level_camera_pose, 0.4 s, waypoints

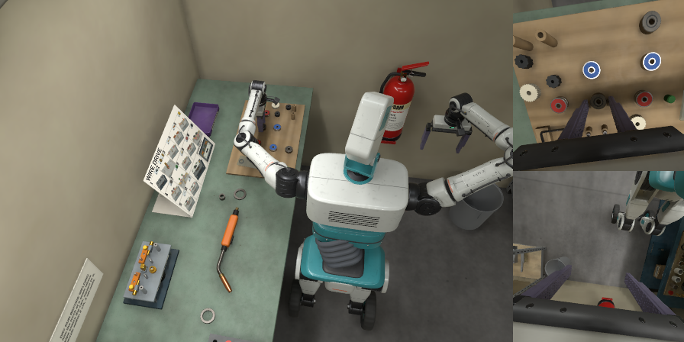R 652 1381 1051, 0 100 0, -98 0 19, 128. L -88 1568 1383, 0 100 0, -17 0 -99, 49. Base. Camera 1600, -6 82 57, 100 7 0
R663845513500600500402500519128 L478892596500600500483500401049 B500500500

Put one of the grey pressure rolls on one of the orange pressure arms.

L478893596500600500483500401009
